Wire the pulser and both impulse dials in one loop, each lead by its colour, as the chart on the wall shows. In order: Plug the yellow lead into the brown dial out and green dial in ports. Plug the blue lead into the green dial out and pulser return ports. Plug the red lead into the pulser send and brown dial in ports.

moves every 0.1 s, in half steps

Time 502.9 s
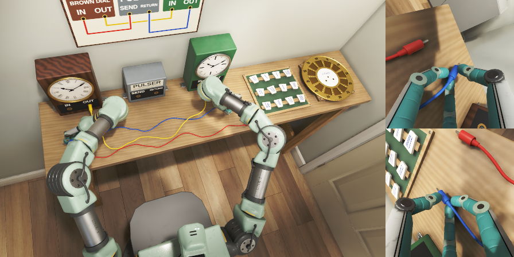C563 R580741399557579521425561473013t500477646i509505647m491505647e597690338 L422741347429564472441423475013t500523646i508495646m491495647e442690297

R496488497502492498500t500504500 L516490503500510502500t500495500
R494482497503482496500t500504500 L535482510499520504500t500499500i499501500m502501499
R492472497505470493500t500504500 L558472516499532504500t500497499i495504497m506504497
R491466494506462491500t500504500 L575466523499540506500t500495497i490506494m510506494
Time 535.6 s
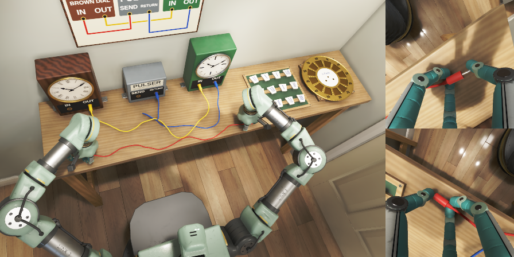C563 R596743379524597507407525474021t500462648i507504647m492505647e631695325 L434743333476597493407475474022t500539647i507496646m492496647e416690274

R494496497511500459500i500498499m501499499 L508494499489500543500
R495496495513500458500m502499499 L508496499489500541500
R493494495513500458500i500500499 L506496499489500541500
R493494495513500460500i500501500m501500500 L506498499489500541500
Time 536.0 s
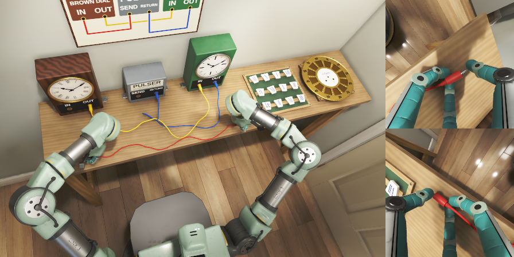C563 R596743379546588514415548476021t500461647i507503647m493504647e623689326 L434742333454588487416452476022t500540647i508496647m493496647e426684279

R492496497510500463500 L504498499490500537500i499500500
R494496497509500469500 L504498501493500531500
R496498497506500479500 L502498498494500521500
hold
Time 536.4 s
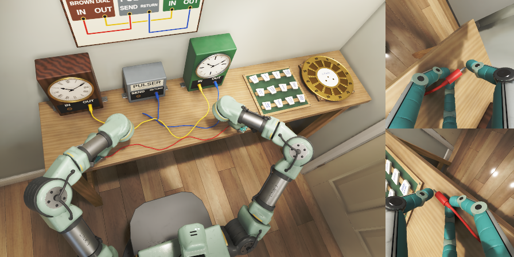C563 R595742379560578518425563479021t500461647i507504647m493504647e616685327 L434742333439577483425437479022t500539647i507496647m493496647e435680284

hold
R498496498
L500498498
hold
hold
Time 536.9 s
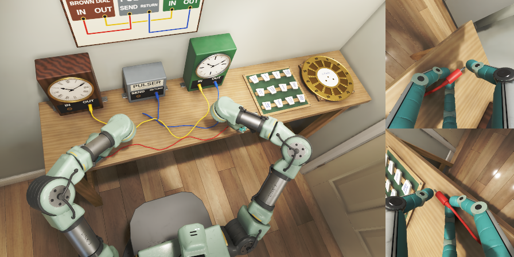C563 R595742379563576518427565480021t500461647i507504647m493504647e615685327 L435742333437575482428434480022t500539647i507496647m493496647e436680284

hold
L500498498
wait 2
Li504498500m496498500
hold
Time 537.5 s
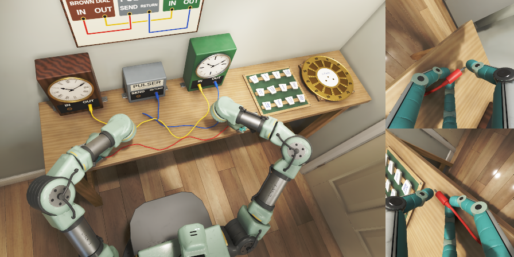C563 R595742379563576518427565480021t500461647i507504647m493504647e615685327 L435742333437575482428434480023t500539647i508496647m492495647e436680285

hold
Li503498500m496498500
Li503498500m496498500
Li503498500
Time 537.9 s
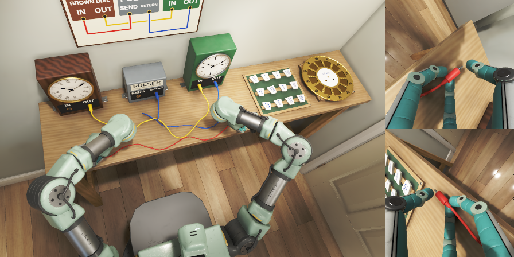C563 R595742379563576518427565480021t500461647i507504647m493504647e615685327 L435742333437575482428434480030t500539647i512493647m487493647e436680285

Li503498500m496498500
Li503498500m496498500
Li504498500m497498500
Li503498500
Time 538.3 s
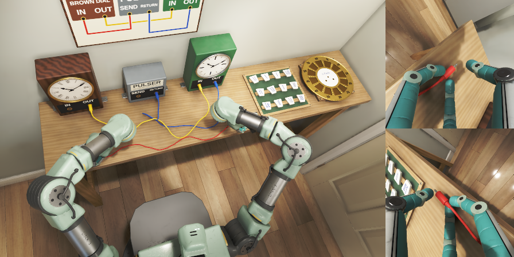C563 R595742379563576518427565480021t500461647i507504647m493504647e615685327 L435742333437575482428434480035t500539647i515491647m484491647e436680285

Lm499499500
hold
hold
L498496498503500492500
L496492497505500483500
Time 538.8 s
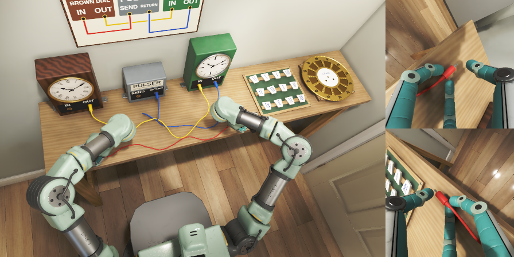C563 R595742379563576518427565480021t500461647i507504647m493504647e615685327 L435742333438576483426436479038t500539647i518490647m482490647e436680284

L495486495509500473500
L493482495510500465500
L493480495511500461500
L492480497511500459500
